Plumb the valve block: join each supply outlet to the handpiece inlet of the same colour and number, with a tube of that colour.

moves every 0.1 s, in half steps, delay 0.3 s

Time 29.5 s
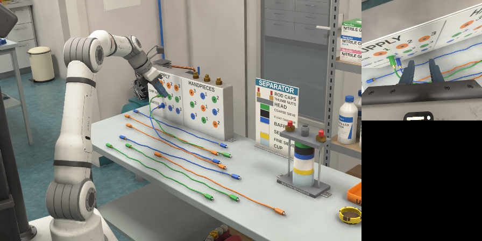C522 R479654687547585522542500409031e427587588

R580524410499526497500
R579524412501528498500
R580524410499528497500
R580524410499528497500
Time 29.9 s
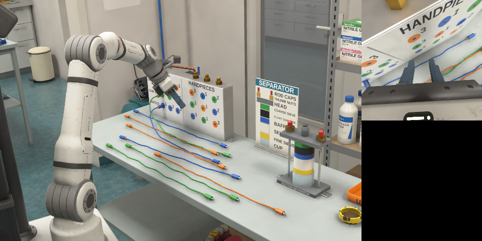C522 R495659669552584513525500403031e431584580

R579522412500526496500
R576524412500526496500
R570536421499530497500
R560546431499532497500
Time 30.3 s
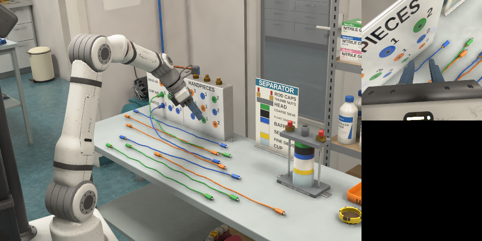C522 R511664651555584503506500400031e435583575

R536548458499528497500
R514540480499520497500
R502522496499512497500
R500508500
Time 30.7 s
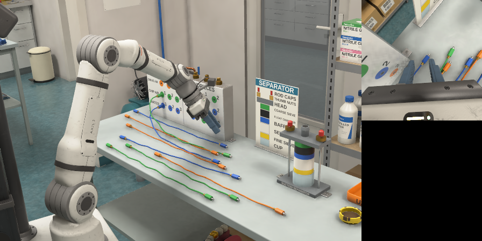C522 R525672635556582492485500401031e440584574

R500500500500500500500
hold
hold
R504512500
